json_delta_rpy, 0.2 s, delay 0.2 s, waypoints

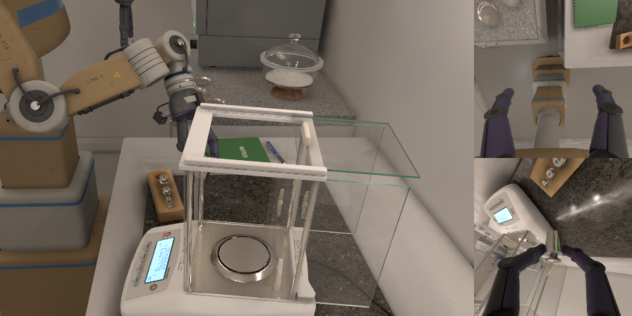R 460 -432 127, 30 -60 -74, 66 69 -30, 21, tips 0 -18 145, 0 19 146. L 282 -37 250, 0 0 -100, 0 -100 0, 126, tips 0 75 146, 0 -74 147. Camera 405 -1136 568, 14 85 -52, 99 -12 7

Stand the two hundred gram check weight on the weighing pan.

{"right": {"position": {"x": 41.7, "y": -66.5, "z": 9.8}, "rotation": {"roll": -4.2, "pitch": 9.3, "yaw": -5.6}, "grip": 0.05, "thumb": {"thumb_x": 0.0, "thumb_y": 15.7, "thumb_z": -6.0}, "index": {"index_x": 0.0, "index_y": -22.7, "index_z": -9.3}}, "left": {"position": {"x": -0.1, "y": 0.2, "z": 0.1}, "rotation": {"roll": -0.1, "pitch": 0.0, "yaw": 0.0}}}
